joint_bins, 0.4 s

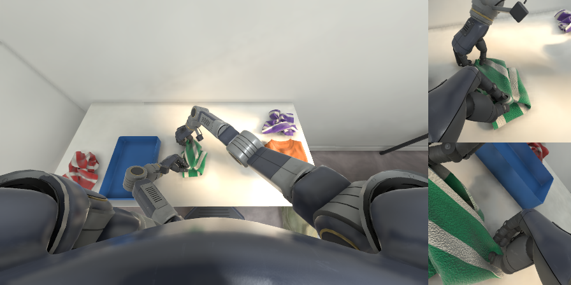R joints -30 56 -20 10 56 -58 -90, 480 161 17, 2 -5 -100, -25 97 -5, 16, tips 16 27 124, 21 57 125, 4 58 125, -13 57 122, -28 61 109. L joints 70 -31 -25 109 33 -84 -43, 310 138 79, -10 -57 -82, -99 6 8, 0, tips 17 -38 125, 21 -51 126, 9 -53 127, -13 -47 122, -27 -49 110. Torso joints 704. Base. Head 0 62. Camera 96 1 746, 47 0 -88, 0 -100 0

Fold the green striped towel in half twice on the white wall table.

128 128 128 128 128 128 128 36 128 128 128 128 124 128 128 124 128 128 122 128 128 123 128 128 128 128 128 128 128 128 2 128 128 128 128 128 128 128 128 128 128 128 128 128 128 128 128 128 128 128 128 128
